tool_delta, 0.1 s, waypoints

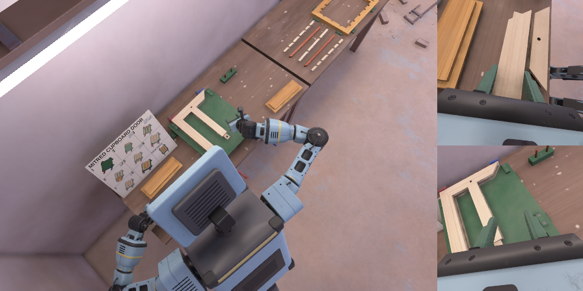R 30 1357 691, -37 67 65, 87 0 50, 54. L -316 1477 246, 47 70 53, 74 0 -67, 48. Base. Camera 2360, -3 93 37, 100 3 0

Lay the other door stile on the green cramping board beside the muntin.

R500500500500500500500 L556501443500500500488 B500500500
